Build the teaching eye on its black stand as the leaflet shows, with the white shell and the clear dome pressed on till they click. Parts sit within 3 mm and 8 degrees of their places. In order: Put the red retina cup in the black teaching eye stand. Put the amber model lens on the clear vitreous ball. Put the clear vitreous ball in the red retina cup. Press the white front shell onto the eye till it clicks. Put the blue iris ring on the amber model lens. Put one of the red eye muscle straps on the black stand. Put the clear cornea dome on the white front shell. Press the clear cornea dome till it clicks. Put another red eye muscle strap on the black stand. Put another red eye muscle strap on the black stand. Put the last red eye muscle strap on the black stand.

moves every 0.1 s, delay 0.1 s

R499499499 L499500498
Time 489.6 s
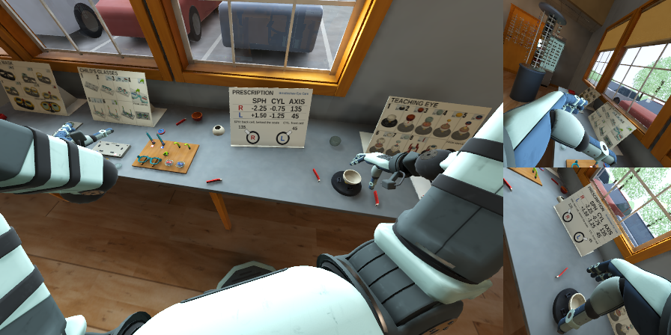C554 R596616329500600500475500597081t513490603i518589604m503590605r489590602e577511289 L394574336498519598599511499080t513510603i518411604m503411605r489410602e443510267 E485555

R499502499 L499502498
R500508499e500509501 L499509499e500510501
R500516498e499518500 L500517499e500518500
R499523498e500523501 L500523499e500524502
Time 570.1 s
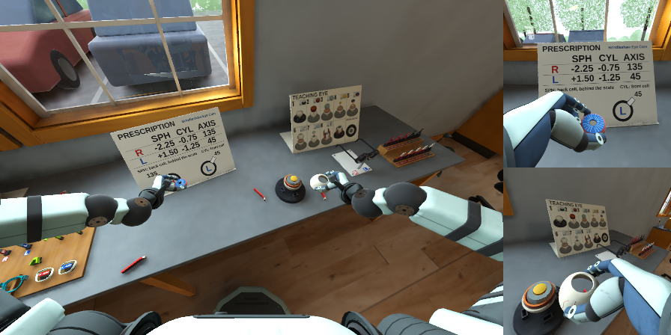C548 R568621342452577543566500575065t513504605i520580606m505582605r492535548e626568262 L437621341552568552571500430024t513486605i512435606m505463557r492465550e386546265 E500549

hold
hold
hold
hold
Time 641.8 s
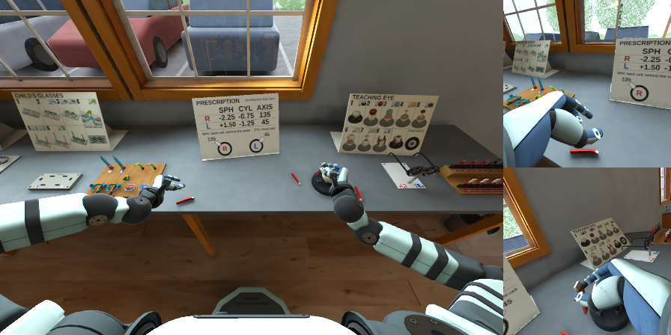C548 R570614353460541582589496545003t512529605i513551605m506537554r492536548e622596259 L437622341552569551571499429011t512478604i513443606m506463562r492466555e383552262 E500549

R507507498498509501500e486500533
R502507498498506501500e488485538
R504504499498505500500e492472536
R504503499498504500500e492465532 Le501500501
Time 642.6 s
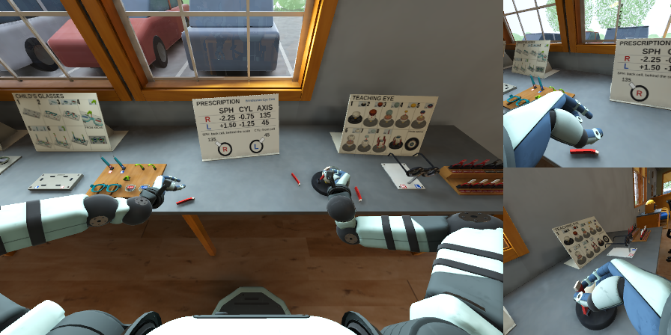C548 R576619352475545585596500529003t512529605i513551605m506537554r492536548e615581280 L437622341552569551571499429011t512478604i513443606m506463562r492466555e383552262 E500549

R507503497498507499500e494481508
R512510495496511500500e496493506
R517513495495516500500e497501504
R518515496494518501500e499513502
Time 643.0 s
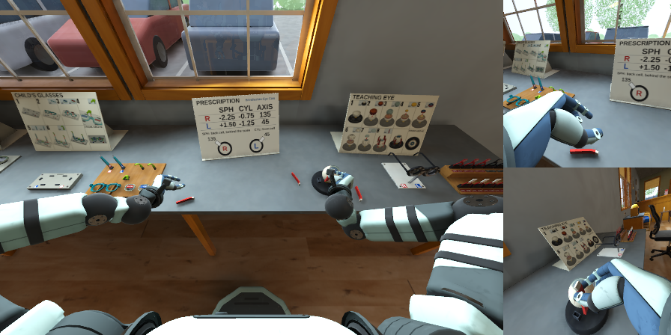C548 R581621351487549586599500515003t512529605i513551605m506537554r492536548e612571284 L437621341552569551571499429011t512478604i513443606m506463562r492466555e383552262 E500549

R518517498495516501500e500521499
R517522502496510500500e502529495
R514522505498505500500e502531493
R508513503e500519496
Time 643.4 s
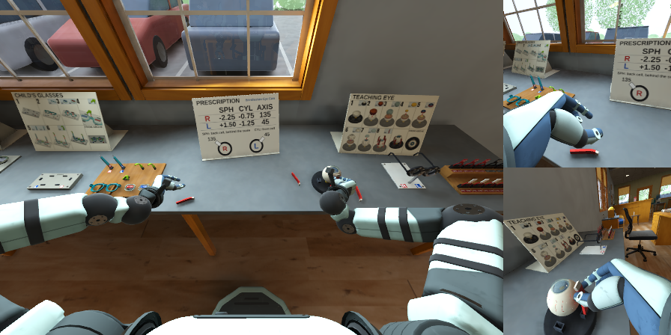C548 R589630352504554584600500495003t512529605i513551605m506537554r492536548e612579283 L437621341552569551571499429011t512478604i513443606m506463562r492466555e383552262 E500549

Re500507498
hold
hold
hold
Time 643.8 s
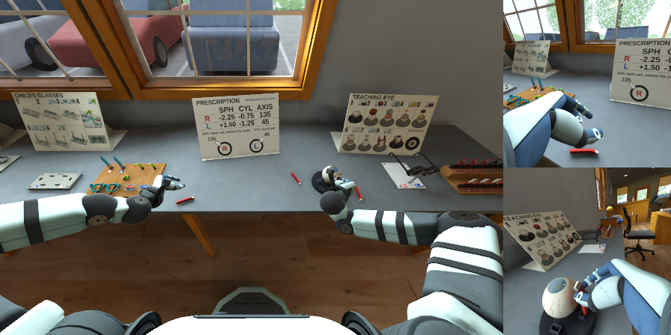C548 R590632352504554584600501495003t512529605i513551605m506537554r492536548e613584282 L437621341552569551571499429011t512478604i513443606m506463562r492466555e383552262 E500549

hold
R500499499 L501500500
L501500501
hold
hold
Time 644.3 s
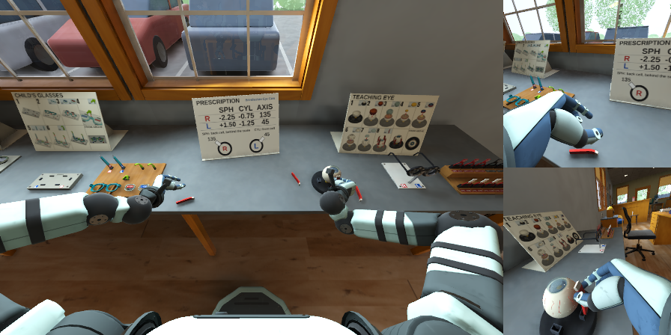C548 R590632352504554584600501495003t512529605i513551605m506537554r492536548e613584282 L437622342552569551571499429011t512478604i513443606m506463562r492466555e383551262 E500549

hold
R501504504499501501500e499515498
R503508508498501501500e497527494
R504509506498501501500e498525493
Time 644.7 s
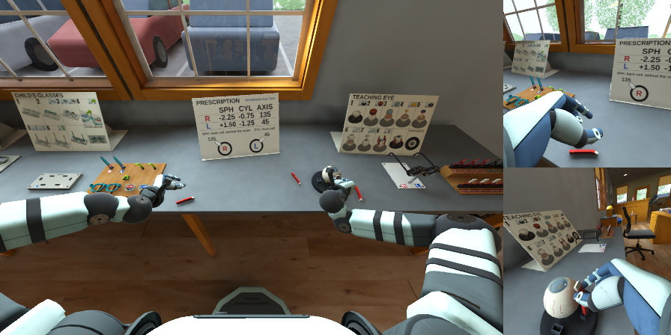C548 R590633354504555583600501494003t512529605i513551605m506537554r492536548e613586282 L437622342552569551571499429011t512478604i513443606m506463562r492466555e383551263 E500549

R504506502e499515495
R503505500e499511496
R502505500e499510496 L500499498
R500507499
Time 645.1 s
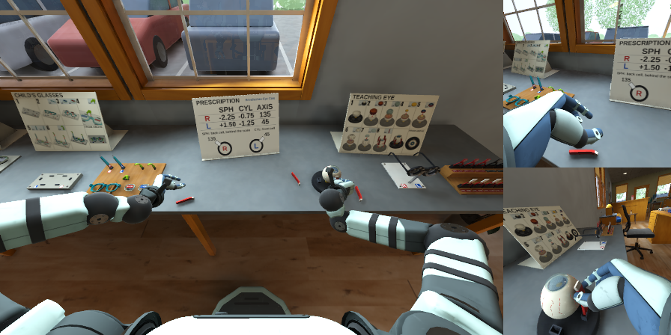C548 R592636356504556582600502494003t513529605i513551605m506537554r492536548e612593279 L437621342552569551571499429011t512478604i513443606m506463562r492466555e383551262 E500549

R498509498
hold
R499503500
hold
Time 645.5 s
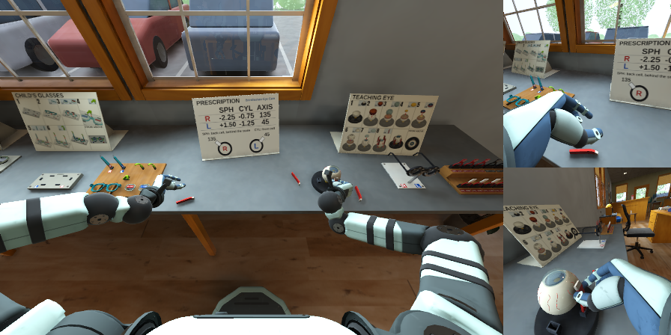C548 R592639356504556583600502494002t513529604i513551605m506537554r492536548e612595279 L437622342552569551571499429011t512478604i513443606m506463562r492466555e383551263 E500549

hold
Rt500504498i501494498
Rt500502500i500498500
Rt500499500i500501500
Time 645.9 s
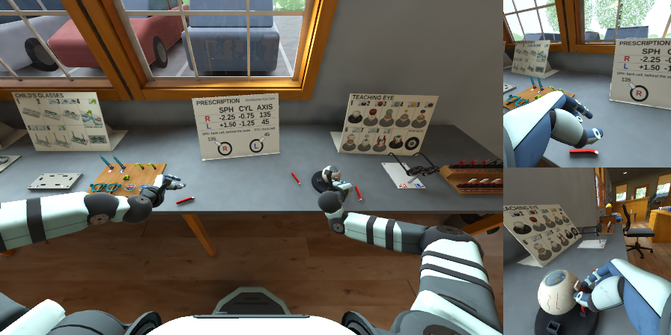C548 R592639356504556583600502494003t513529604i513551605m506537554r492536548e612596279 L437622342552569551571499429011t512478604i513443606m506463562r492466555e383551263 E500549

hold
Rt500499500i500501500
Rt500498500
Rt500496500i500503499
Rt500490500i500506499m500500502r500499502
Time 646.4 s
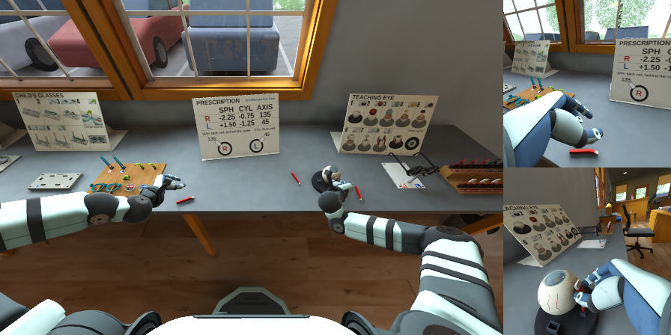C548 R592639356504556583600502494004t513529604i513554606m506537554r492536548e612596279 L437622342552569551571499429011t512478604i513443606m506463562r492466555e383551263 E500549

Rt500488500i500507499m500498503r500499504
Rt500488500i500504500m500499506r500499505
Rt500497500i500501500m500500505r500499504
Rt500501501m500501505r500499503
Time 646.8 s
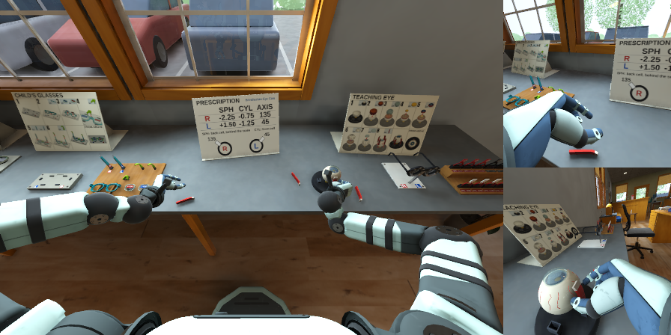C548 R591639356504556583600502494017t513518604i513560605m506536557r492535552e611596279 L437622342552569551571499429011t512478604i513443606m506463562r492466555e383551262 E500549

hold
hold
Rr500500501
R499498497 L498502499500501500500
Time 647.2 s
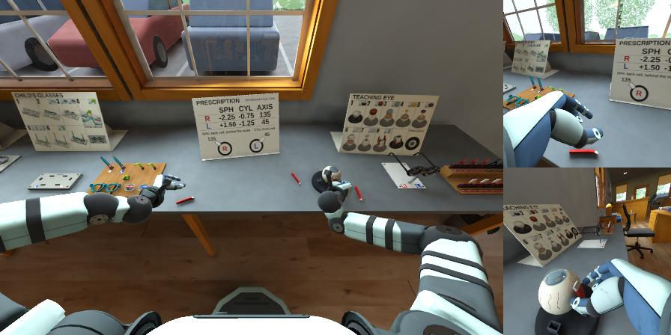C548 R591639356504556583600502494017t513519605i513560605m506536562r492534555e611596279 L437622342552569551571499429011t512478604i513443606m506463562r492466555e383551262 E500549

R498490490 L488517497500506500500
R498481482 L477533495500513501500
R498472479 L470541494501516501500
R498468484500499499500 L470542493501517501500
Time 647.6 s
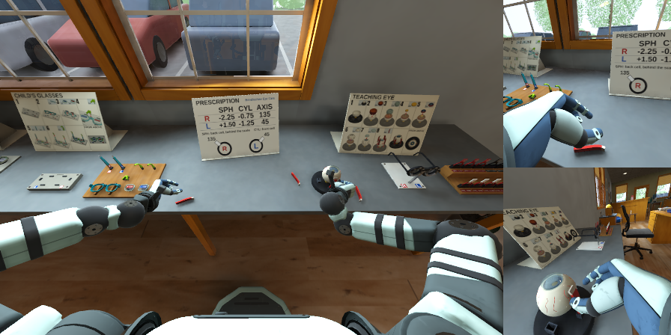C548 R591634351504556583600502494017t513519605i513560605m506537562r492534555e613589279 L431631341557569544562499421011t512478604i513443606m506463562r492466555e379561255 E500549

R495466500502495497500 L472542494500517501500
R491466515504491495500 L475538495500515501500
R488466525506487493500 L485524497500510500500
R485468527507486492500 L494509498
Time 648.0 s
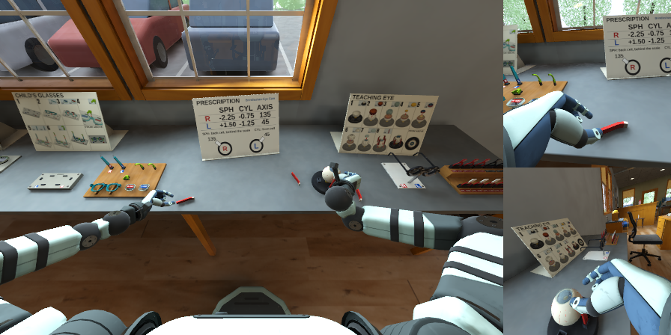C548 R588620354499553585600497503017t513519605i513560605m506537562r492534555e617580278 L420648338565570531542500409011t512478604i513443606m506463562r492466555e377568254 E500549

R485475521506486493500
R485480515505486494500
R486488508504487495500
R489494503502488497500
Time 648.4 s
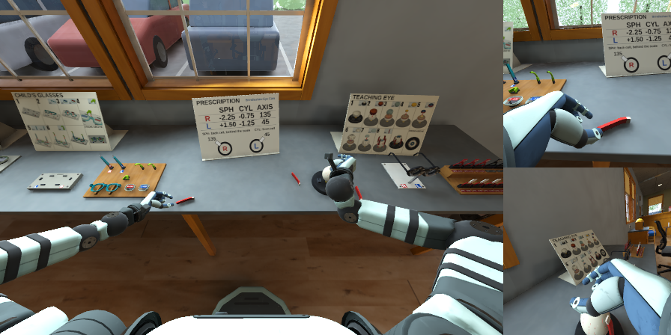C548 R581610363486547587596486523017t513519605i513560605m506537562r492534555e616585277 L420649338566569530541500409011t512478604i513443606m506463562r492466555e378568255 E500549

R491498499501489497500
R491497496501488497500
R488497493500487498500
R487498491498486498500
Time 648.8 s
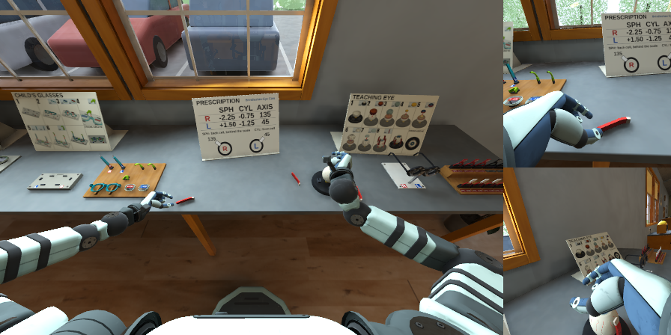C548 R575609363473547584590481539017t513519605i513560605m506537562r492534555e618598267 L420649338566569530541500409011t512478604i513443606m506463562r492466555e378568255 E500549

R489499489496487498500
R490500487494488499500e507495488
R492503485493489499500e510480496
R494510478490490500500e512473498
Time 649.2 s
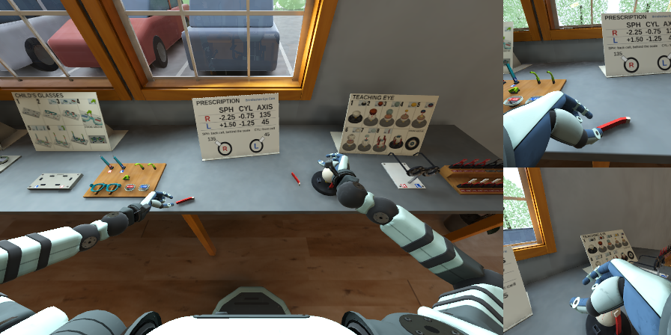C548 R570609358460553575581483556017t513519605i513560605m506537562r492534555e620601259 L420649338566569530541500409011t512478604i513443606m506463562r492466555e378568255 E500549

R495520470486490501500e511471496
R497527465484491501500e511470492
R499529466484492501500e509473490
R500519478489495500500e506484495
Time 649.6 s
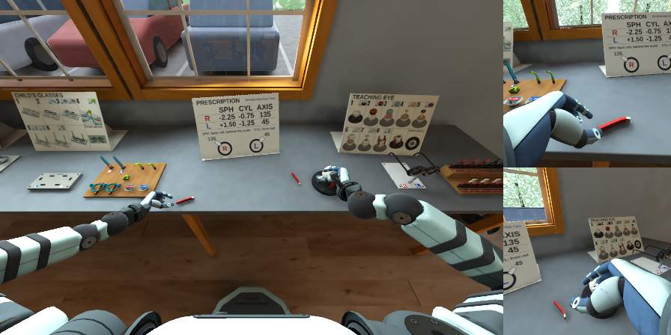C548 R568618345450565557573495568017t513519605i513560605m506537562r492534555e625588256 L420649338566569530541500409011t512478604i513443606m506463562r492466555e378568255 E500549

R500507492496498500500
R500501499
hold
L502500500
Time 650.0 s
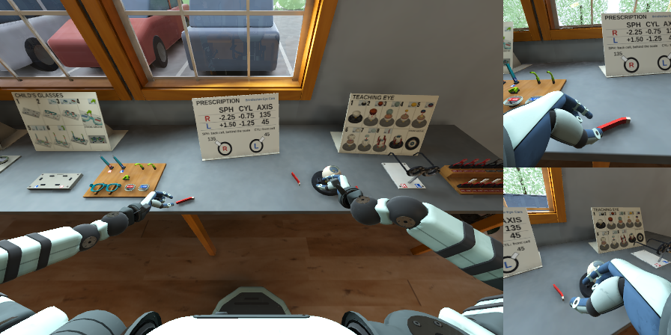C548 R567621342448568552571500571017t513519605i513560605m506537562r492534555e627584254 L420649338566569530541500409011t512478604i513443606m506463562r492466555e378568255 E500549

L508503503
L514507506
L516510507500500501500
L514511506
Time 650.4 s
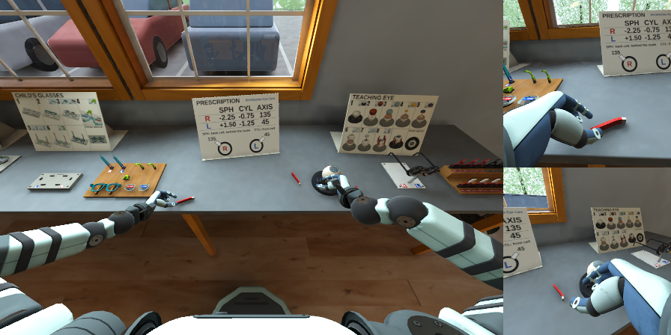C548 R567621342448568552571500571017t513519605i513560605m506537562r492534555e627584255 L423651340566569530541500409011t512478604i513443606m506463562r492466555e379568260 E500549

L509510503
L503509500
L500506498
hold
